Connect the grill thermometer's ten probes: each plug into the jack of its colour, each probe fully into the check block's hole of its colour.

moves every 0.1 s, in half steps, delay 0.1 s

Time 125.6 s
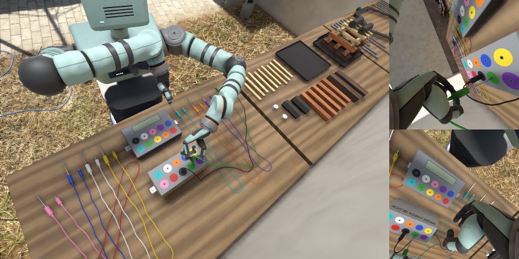C562 R496635346545540420505588547011t514523591i515556592m505537563e421589328 L518644296511550414599498511003t514472590i515451591m505462552e562633401

L502518499
L500518500
L498514501
L498510501
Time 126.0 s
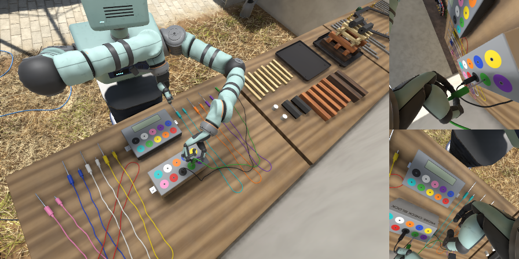C562 R496635346545540420505588547011t514523591i515556592m505537563e421589328 L519649295511551414599498511003t514472590i515451591m505462553e562636401

L497508499
L497508499t502487494i502513493
L497510499t503485492i503515491
L497512499t503482490i503517489
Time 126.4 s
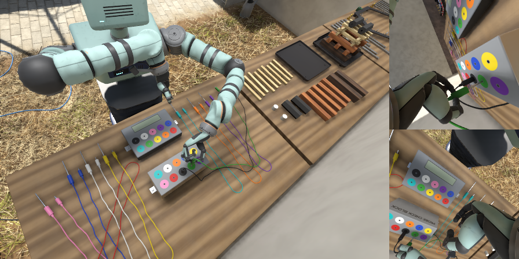C562 R496635347545540420505588547011t514523591i515556592m505537563e421589328 L519650296511550414599498511003t514472590i517451591m505462553e562637402

L498520501500500500500t503480488i502518487
L498530501t504478487i504520485
L497536499500500500500t505478486i505521484
L499538498
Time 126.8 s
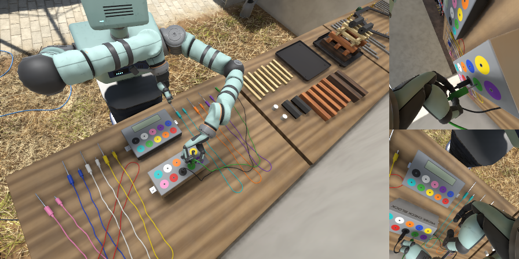C562 R496635347545540420505588547011t514523591i515556592m505537563e421589328 L519654296511550414599499511002t513471589i516452591m505462553e562639402

L499532498
L497524499
L497522499
L497520499
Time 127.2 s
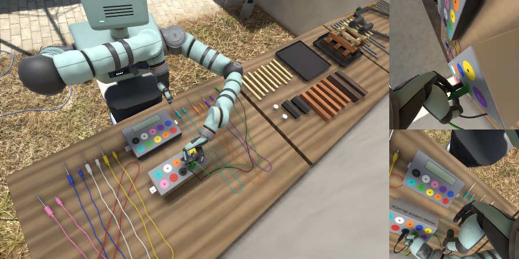C562 R496635347545540420505588547011t514523591i515556592m505537563e421589328 L519660296511550414599499511002t514471589i515452591m505462553e562642402

L497518499
L496522498503500501500
hold
hold
